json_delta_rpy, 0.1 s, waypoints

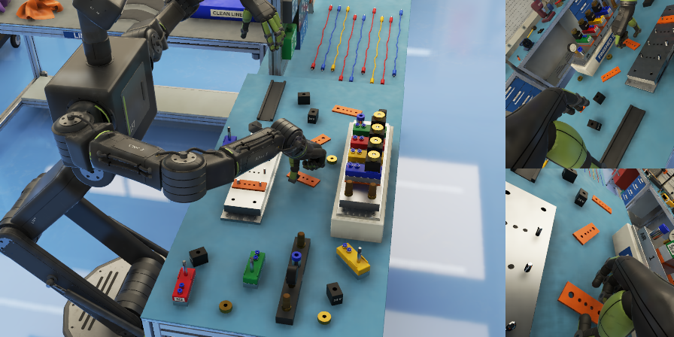R 531 2 14, 0 1 -100, 40 92 1, 26, tips 17 18 107, 16 75 107, 6 43 74, -10 40 66, -21 39 60. L 347 355 202, 0 0 -100, -86 51 0, 96, tips 15 12 123, 21 -106 124, 4 -106 125, -13 -107 122, -28 -104 102. Base. Camera 722 -1368 1122, -18 77 -62, 98 21 -3

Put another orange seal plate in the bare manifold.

{"right": {"position": {"x": 2.3, "y": -0.5, "z": -3.2}, "rotation": {"roll": -0.1, "pitch": -0.2, "yaw": 0.4}, "thumb": {"thumb_x": -0.4, "thumb_y": 0.7, "thumb_z": 0.3}, "index": {"index_x": 0.0, "index_y": 0.0, "index_z": -0.1}, "middle": {"middle_x": 0.0, "middle_y": 0.2, "middle_z": -0.5}, "ring": {"ring_x": 0.1, "ring_y": -0.2, "ring_z": -1.3}, "little": {"little_x": -0.2, "little_y": 0.2, "little_z": -1.6}}, "left": {"position": {"x": -0.4, "y": 0.2, "z": 0.0}, "rotation": {"roll": 0.1, "pitch": 0.1, "yaw": 0.9}}, "base": {"forward": -0.6, "left": -0.3, "turn_left": 0.0}}
